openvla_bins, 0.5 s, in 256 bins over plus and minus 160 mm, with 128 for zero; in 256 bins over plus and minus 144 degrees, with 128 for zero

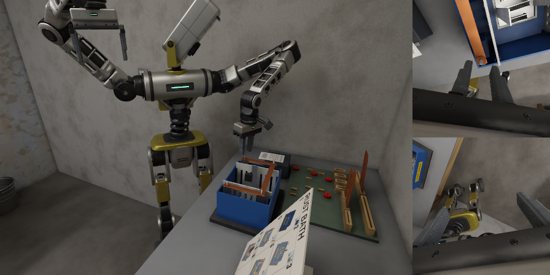R -300 -234 652, 2 92 39, -96 13 -25, 110. L 160 49 913, -1 90 44, -83 24 -51, 29. Base. Camera 601, -2 -92 -39

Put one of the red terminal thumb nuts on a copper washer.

128 128 128 128 128 128 255 128 101 116 125 129 126 68 128 128 128
